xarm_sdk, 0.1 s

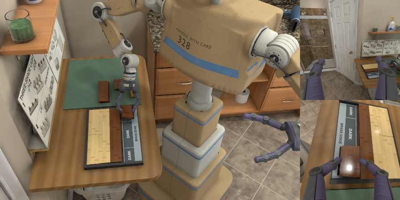R 268 -236 58, 44 32 -84, 73 -67 13, 43, tips 0 -30 146, 0 30 146. L 371 377 467, 65 -76 -7, -76 -65 2, 126, tips 0 75 146, 0 -74 147. Base. Camera 952 498 1119, -54 -46 -71, -66 75 1
right.set_servo_cartesian([267.5, -236.1, 58.1, 171.1, -32.1, 52.1])
right.set_gripper_position(291)
right.move_thumb(0.0, -29.8, 145.6)
right.move_index(0.0, 29.9, 146.1)
left.set_servo_cartesian([370.8, 377.0, 466.9, 161.6, -85.7, -31.2])
left.set_gripper_position(850)
left.move_thumb(0.0, 74.6, 146.0)
left.move_index(0.0, -74.1, 146.5)
base.move(0.0, 0.0, 0.0)

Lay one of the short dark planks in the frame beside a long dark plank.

right.set_servo_cartesian([267.4, -237.6, 55.6, 171.1, -32.1, 52.1])
right.set_gripper_position(191)
right.move_thumb(0.0, -5.4, 137.6)
right.move_index(0.0, -5.9, 132.2)
left.set_servo_cartesian([370.7, 377.0, 466.9, 162.4, -85.8, -31.9])
